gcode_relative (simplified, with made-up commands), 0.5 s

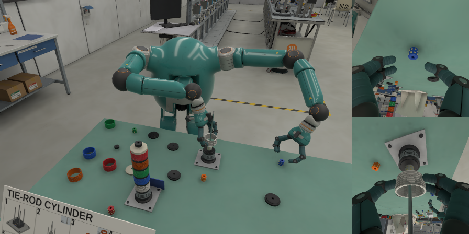R 515 109 109, 20 35 -91, -87 50 0, 48, tips 0 -34 134, 12 30 131, -12 33 132. L 540 437 45, 18 -47 -86, 86 50 -9, 55, tips 0 37 134, 12 -36 135, -12 -35 135. Base. Camera 1316 -42 746, -84 0 -54, 0 100 1

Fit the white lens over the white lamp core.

T1 G91 G1 X1.0 Y1.2 Z-20.7 A0.0 B0.0 C0.0 S33.5
